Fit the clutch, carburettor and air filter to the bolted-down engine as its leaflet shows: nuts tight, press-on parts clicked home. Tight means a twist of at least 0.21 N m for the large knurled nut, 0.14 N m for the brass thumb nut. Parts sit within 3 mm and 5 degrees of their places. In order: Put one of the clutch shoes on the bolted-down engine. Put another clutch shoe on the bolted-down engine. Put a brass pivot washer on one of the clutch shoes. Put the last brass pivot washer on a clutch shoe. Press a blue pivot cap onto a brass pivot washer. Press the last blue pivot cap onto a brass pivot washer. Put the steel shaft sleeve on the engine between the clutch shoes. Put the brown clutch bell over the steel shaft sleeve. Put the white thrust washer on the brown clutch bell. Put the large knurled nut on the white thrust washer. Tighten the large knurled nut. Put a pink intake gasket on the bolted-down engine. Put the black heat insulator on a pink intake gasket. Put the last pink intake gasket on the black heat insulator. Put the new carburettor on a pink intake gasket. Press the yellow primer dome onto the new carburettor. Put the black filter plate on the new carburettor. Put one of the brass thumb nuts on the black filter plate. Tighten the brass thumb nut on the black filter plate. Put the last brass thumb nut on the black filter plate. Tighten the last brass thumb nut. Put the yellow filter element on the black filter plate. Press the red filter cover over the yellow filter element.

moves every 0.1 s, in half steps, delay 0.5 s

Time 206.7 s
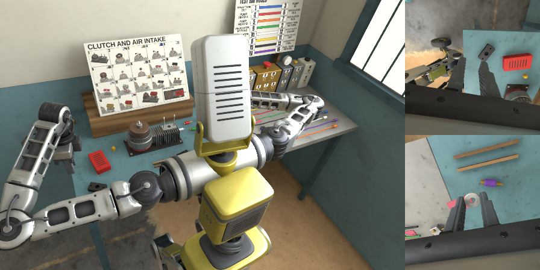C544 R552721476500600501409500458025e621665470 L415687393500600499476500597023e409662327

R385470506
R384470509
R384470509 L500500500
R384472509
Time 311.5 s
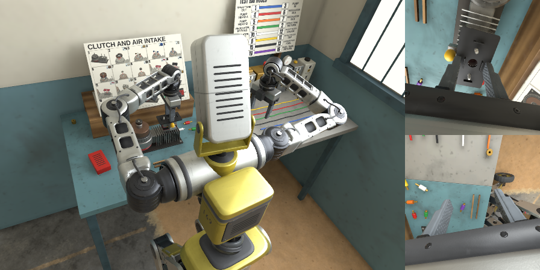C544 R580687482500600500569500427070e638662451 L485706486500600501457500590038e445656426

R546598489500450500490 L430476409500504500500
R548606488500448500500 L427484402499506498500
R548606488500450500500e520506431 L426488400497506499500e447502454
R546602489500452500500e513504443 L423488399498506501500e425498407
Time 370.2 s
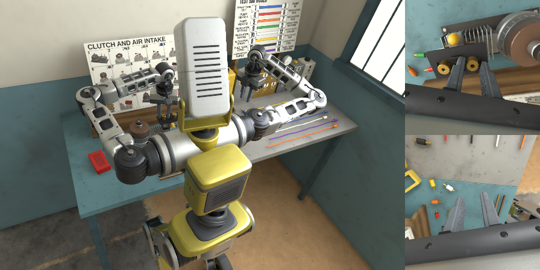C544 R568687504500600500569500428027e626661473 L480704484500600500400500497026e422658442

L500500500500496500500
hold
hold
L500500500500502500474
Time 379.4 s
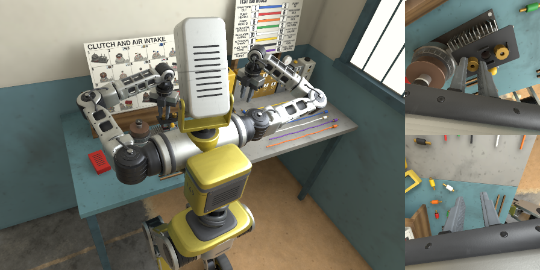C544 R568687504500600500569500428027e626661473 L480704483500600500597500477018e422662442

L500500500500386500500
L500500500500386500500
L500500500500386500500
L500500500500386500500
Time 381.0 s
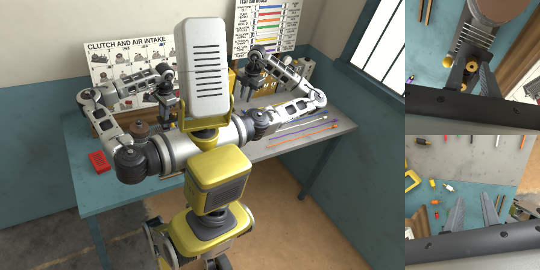C544 R568687504500600500569500428027e626661473 L479704484499600500433500574026e422659442

L500500500500386500500
L500500500500386500500
L500500500500394500500
L500500500500434500500
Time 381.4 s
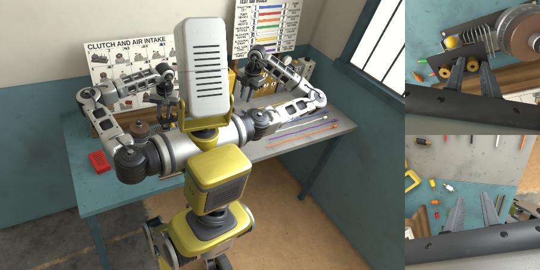C544 R568687504500600500569500428027e626661473 L480704484500600500400500509026e422659442

hold
hold
L500498500500500500500
hold
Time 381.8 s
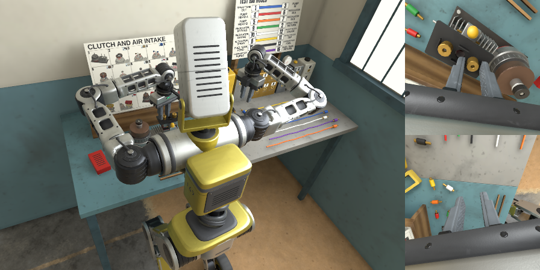C544 R568687504500600500569500428027e626661473 L480704484500600500429500430026e422657442

L500500500
L500500500500500500474
hold
hold
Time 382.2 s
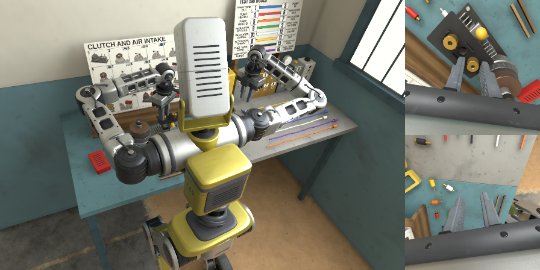C544 R568687504500600500569500428027e626661473 L480704484500600500452500412026e422657442

hold
L500500500500508500500
L500500500500548500500
L500502500499590498500
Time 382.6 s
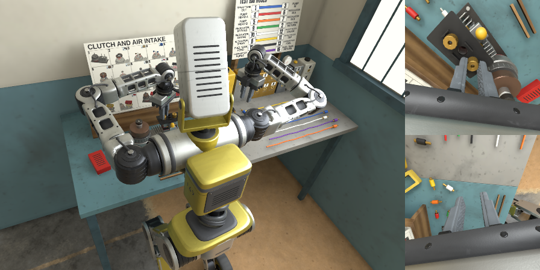C544 R568687504500600500569500428027e626661473 L479704483500600500452500412018e422657442

L500502500499610498500
L500502500500614500500
L500502500500614500500
L500502500500612500500
L500502500500612500500
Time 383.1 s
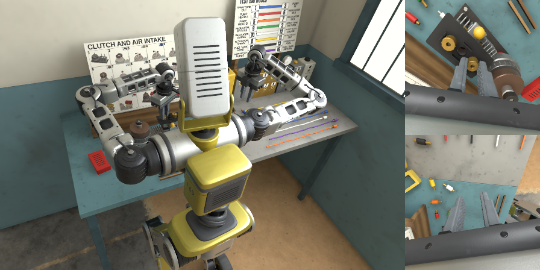C544 R568687504500600500569500428027e626661473 L479704483500600500439500421018e421657442

L500502500500614500500
L498502501500614500500
L498502501500614500500
L498502501500614500500
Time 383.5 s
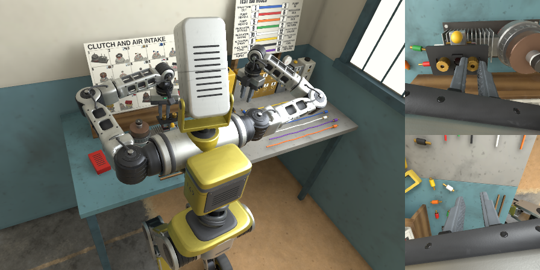C544 R568687504500600500569500428027e626661473 L480704484500600500402500482018e422659442

L498502501500614500500
L498502501500612500500
L498502501500612500500
L498502501500614500500
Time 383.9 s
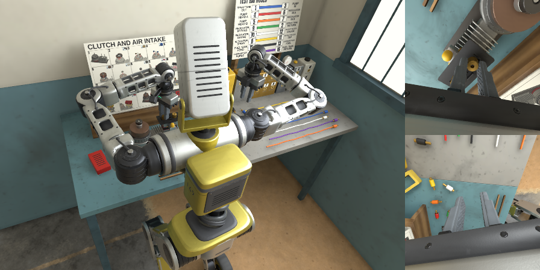C544 R568687504500600500569500428027e626661473 L480704483500600500430500571018e422660442

L498502501500614500500
L499502503500614500500
L499502503500614500500
L499502503500612500500
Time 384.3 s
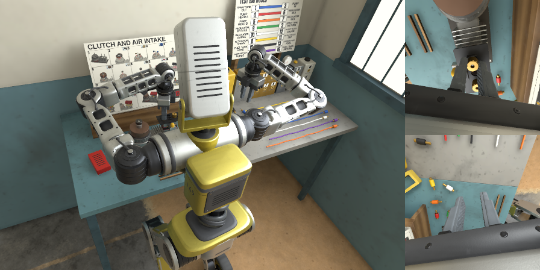C544 R568687504500600500569500428027e626661473 L480704483500600500508500600018e422660442

L499502503500612500500
L499502503502614499500
L499502503502606499515
L499502503500566500508
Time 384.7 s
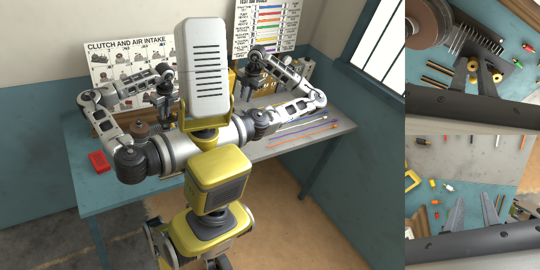C544 R568687504500600500569500428027e626661473 L480704483500600500581500559018e422661442

hold
L502500499500504500500
L500500500500492500500
L500500500500452500500
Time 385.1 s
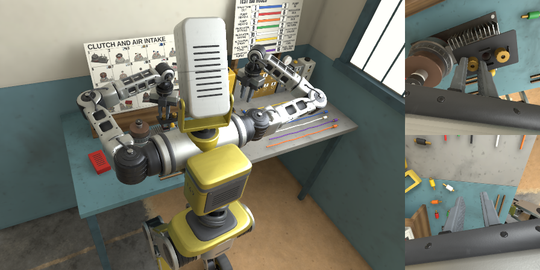C544 R568687504500600500569500428027e626661473 L480704483500600500597500477018e422662442

L500500500500408500500
L500498500500390500500
L500498500500388500500
L500500500500386500500
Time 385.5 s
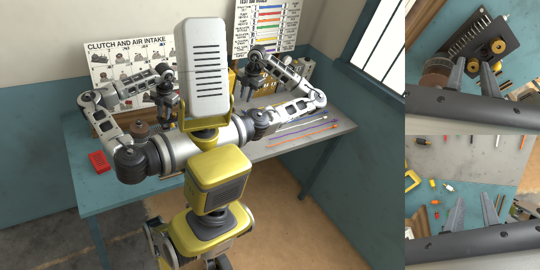C544 R568687504500600500569500428027e626662473 L480704484500600500586500449026e422662442

L500500500500386500500
L500500500500386500500
L500500500500386500500
L500500500500386500500
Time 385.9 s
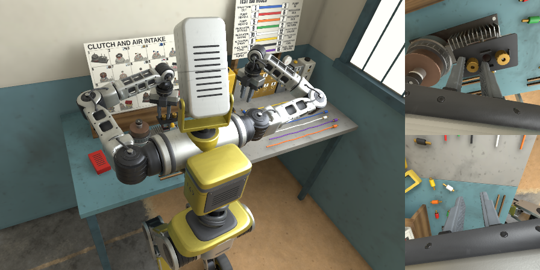C544 R568687504500600500569500428027e626661473 L480704484500600500600500504026e422662442

L500500500500386500500
L500500500500386500500
L500500500500388500500
L500500500500388500500
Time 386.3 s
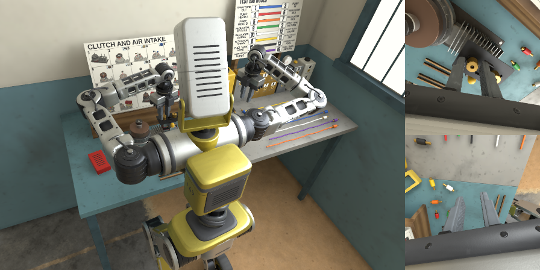C544 R568687504500600500569500428027e626661473 L480704484500600500562500579026e422661442

L500500500500386500500
L500500500500386500500
L500500500500386500500
L500500500500386500500
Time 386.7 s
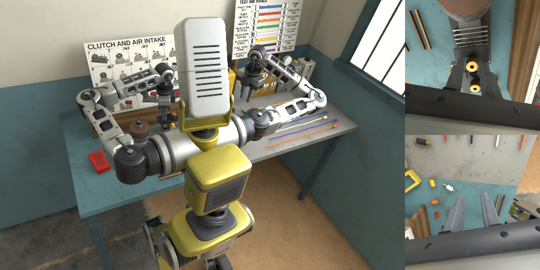C544 R568687504500600500569500428027e626661473 L480704484500600500480500598026e422660442

L500500500500386500500
L500500500500386500500
L500500500500386500500
L500500500500388500500
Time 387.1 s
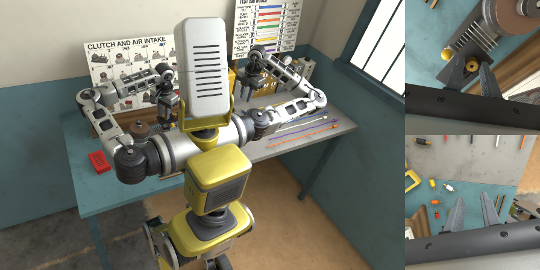C544 R568687504500600500569500428027e626661473 L479704484500600500413500549026e421659442

L500500500500396500500
L500500500500434500500
L500500500500476500500
hold
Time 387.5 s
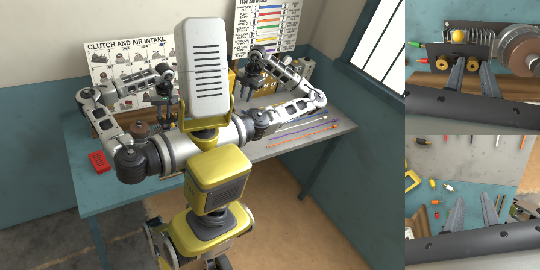C544 R568687504500600500569500428027e626661473 L480704484500600500406500465026e421658442

hold
L500500500500500500474
hold
hold
